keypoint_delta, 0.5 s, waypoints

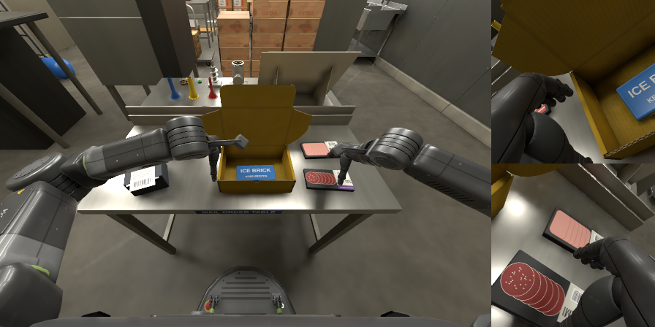R 311 445 356, 0 100 0, 6 0 100, 96, tips 15 -12 123, 21 106 124, 4 106 125, -13 107 122, -28 104 102. L -97 404 343, 0 100 0, 1 0 -100, 96, tips 16 10 124, 21 -103 125, 4 -104 126, -13 -104 122, -28 -102 103. Base. Head 0 47. Camera 527, 0 76 65, 100 0 0

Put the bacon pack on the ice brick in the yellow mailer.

R500500500500500500500500500t500500500r500500500 L346514617504500499497500499t500500500i500500500m500500500r500500500 B500500500 E500499
